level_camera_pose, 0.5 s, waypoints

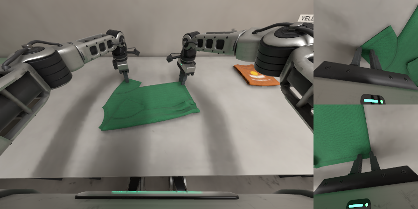R 144 384 477, 0 100 0, -22 0 97, 23. L -175 383 497, 0 100 0, 29 0 -96, 24. Base. Head 0 52. Camera 402, 0 78 62, 100 0 0
R536596369500600500478500597023 L456596374500600500529500404024 B500500500 E500500

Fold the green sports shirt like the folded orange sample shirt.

R536597369500600500478500597021 L456597374
